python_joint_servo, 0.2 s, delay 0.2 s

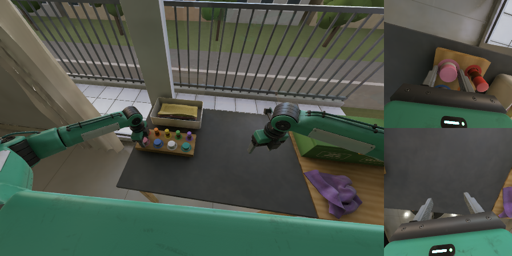R joints 70 60 -85 124 74 -85 51, 456 -261 180, 0 0 -100, 23 -97 0, 80. L joints 50 53 -74 100 65 -78 -44, 534 312 43, -1 0 -100, 100 1 -1, 51. Torso joints 639. Base. Head 5 52. Camera 129 7 721, 61 5 -79, 9 -100 0
right.servo_j([1.222, 1.042, -1.483, 2.167, 1.300, -1.490, 0.892])
right.gripper.move(0.080)
left.servo_j([0.880, 0.928, -1.292, 1.742, 1.128, -1.363, -0.760])
left.gripper.move(0.051)
torso.move(0.639)
base.move(0.000, 0.000, 0.000)
head.move(0.088, 0.908)

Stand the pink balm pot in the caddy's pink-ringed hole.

right.servo_j([1.223, 1.043, -1.483, 2.168, 1.300, -1.490, 0.892])
left.servo_j([0.905, 0.947, -1.274, 1.778, 1.156, -1.404, -0.754])
